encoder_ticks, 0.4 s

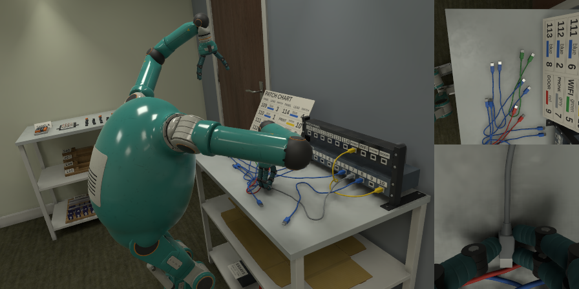R joints 66 76 -52 129 81 -85 -128, 372 -236 816, -3 4 -100, -96 -27 2, 9, tips 0 -13 144, 12 13 146, -12 12 146. L joints 146 71 -80 92 -64 110 40, 457 206 1234, 17 5 -98, 95 -27 15, 126, tips 0 75 145, 12 -74 147, -12 -74 147. Torso joints 424. Base. Camera -347 -1053 1413, 49 80 -35, 82 -56 -11
2795,2913,1455,3514,2968,1080,588,9,0,-13,144,12,13,146,-12,12,146,3714,2859,1135,3091,1322,3304,2503,126,0,75,145,12,-74,147,-12,-74,147,424,0,0,2048

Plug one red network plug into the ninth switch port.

2793,2912,1454,3512,2968,1081,587,0,0,16,126,12,-11,134,-12,-12,133,3714,2859,1135,3090,1322,3305,2503,126,0,75,145,12,-74,147,-12,-74,147,424,0,0,2048
